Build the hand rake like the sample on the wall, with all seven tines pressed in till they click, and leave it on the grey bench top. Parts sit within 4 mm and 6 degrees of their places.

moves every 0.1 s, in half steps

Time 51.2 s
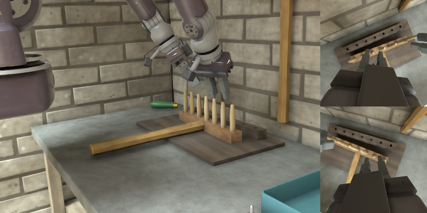C514 R535554491528586542582501443026e488449437 L525551523552585495490500400026e453450505

R417510544496536505500 L450478512
R418518542496536505500 L447482512
R421530540496536505500 L446486510
R426544535497538506500 L446490510
R447552523497536506500 L453494510
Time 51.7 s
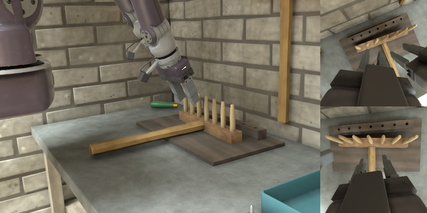C514 R515561502536589527557501418051e474452452 L512547527552585495490500400026e444442507

R467552511496534505500 L464496506
R486534503497520504500 L480498502
hold
R501498497502500499500
hold
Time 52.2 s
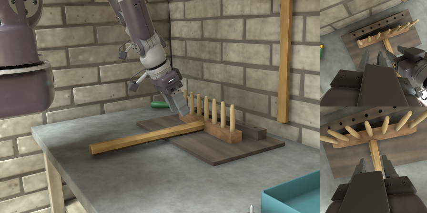C514 R510569504538591518544500410051e471459457 L507546528552585495490500400026e442441508

R499498498500500500500
hold
hold
R512520500
R520540503
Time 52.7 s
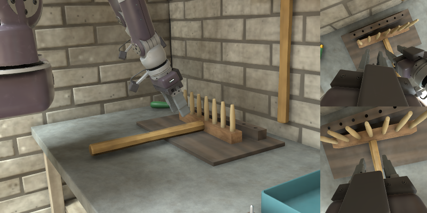C514 R511570504538591518544500410051e472460457 L507546528552585495490500400026e442441508

R521554504
R515554503
R509546500
R503532498
R499516498
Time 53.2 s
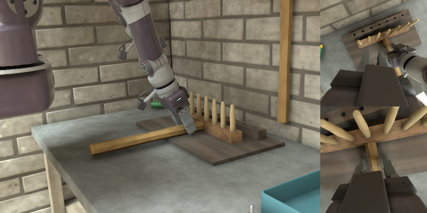C514 R515583505538591518544500410051e475473460 L507546528552585495490500400026e442441508

hold
R499498498
R499498498500500500460
R499498498500500500460
R499498498500500500460
